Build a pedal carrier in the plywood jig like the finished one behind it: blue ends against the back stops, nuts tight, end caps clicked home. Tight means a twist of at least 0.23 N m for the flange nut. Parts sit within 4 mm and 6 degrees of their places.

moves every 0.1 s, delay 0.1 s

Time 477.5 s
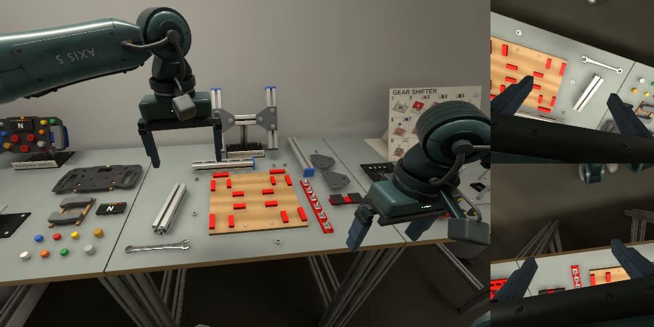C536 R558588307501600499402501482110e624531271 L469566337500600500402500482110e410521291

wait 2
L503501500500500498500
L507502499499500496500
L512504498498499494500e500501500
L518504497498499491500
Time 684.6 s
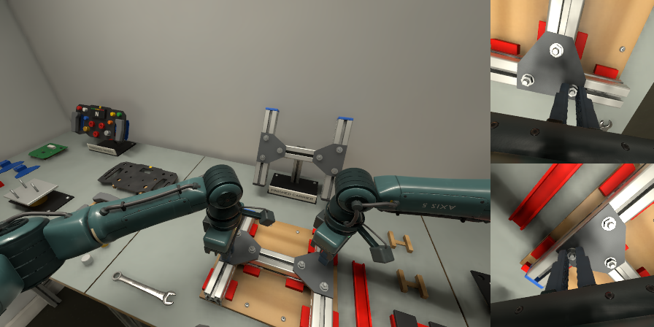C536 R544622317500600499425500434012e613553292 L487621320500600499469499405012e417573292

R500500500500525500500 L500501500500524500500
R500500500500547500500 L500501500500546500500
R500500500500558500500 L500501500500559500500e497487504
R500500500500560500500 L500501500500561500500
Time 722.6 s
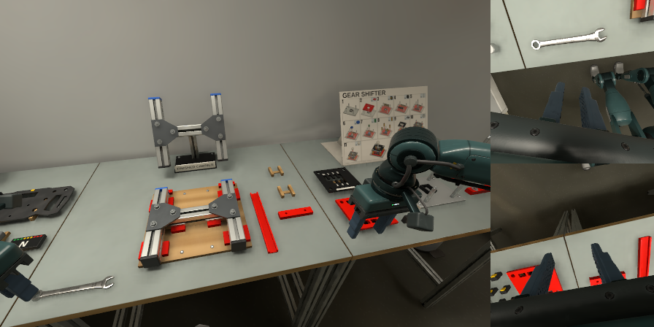C536 R564605323500600500402499481055e623543277 L400604292500600500599500483024e362545226

hold
hold
hold
hold
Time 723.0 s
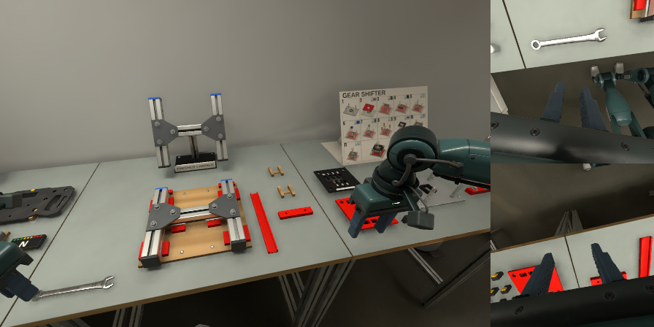C536 R564605323500600499402500481055e623543277 L400604292500600500599500483024e362545226

hold
hold
hold
hold
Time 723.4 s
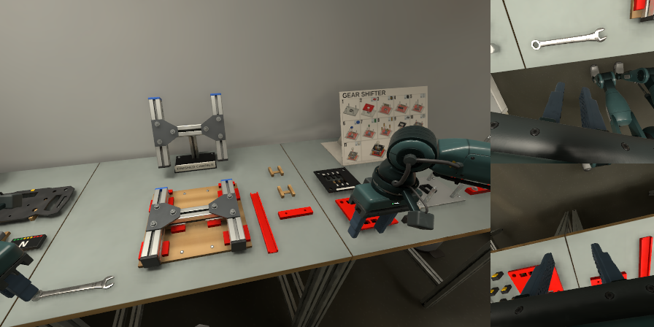C536 R564605323500600499402500481055e623543277 L400604292500600500599500483024e362545226

hold
hold
hold
hold
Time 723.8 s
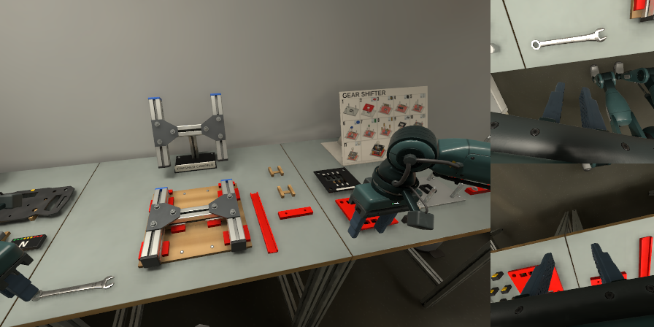C536 R564605323500600499402500481055e623543277 L400604292500600500599500483024e362545226

done
